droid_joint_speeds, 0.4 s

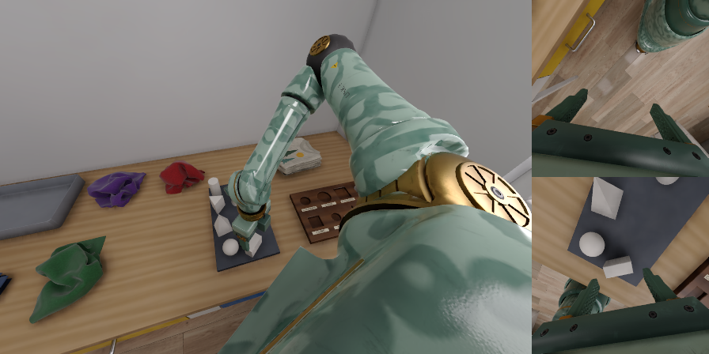R joints -64 136 34 135 83 -59 96, 309 -228 102, 0 1 -100, 20 -98 -1, 77. L joints 86 94 -90 137 114 -100 -17, 296 380 194, -1 0 -100, -100 3 1, 110. Torso joints 345. Base. Head -49 46. Camera 117 -61 602, 46 -52 -72, -75 -66 0

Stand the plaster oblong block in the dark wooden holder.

[-0.12, 0.15, -0.04, -0.12, -0.11, 0.11, 0.04, 0.30, 0.01, 0.00, 0.01, 0.00, 0.01, -0.01, 0.00, 0.00, -0.003, 0.000, 0.000, 0.000, 0.00, 0.00]
